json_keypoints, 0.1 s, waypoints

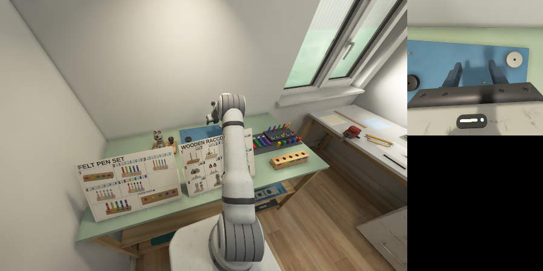R 804 -199 97, 50 4 -87, 7 -100 -1, 55. Base. Camera 3 125 755, 70 -23 -68, -31 -95 0
{"arm": {"points": [744.8, -204.0, 201.3, 801.6, -161.8, 97.5, 807.1, -236.4, 97.1]}, "base": [0.0, 0.0, 0.000]}

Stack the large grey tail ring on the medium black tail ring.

{"arm": {"points": [764.8, -288.5, 171.2, 830.3, -260.6, 67.1, 816.9, -337.2, 67.1]}, "base": [0.1, 0.0, 0.000]}
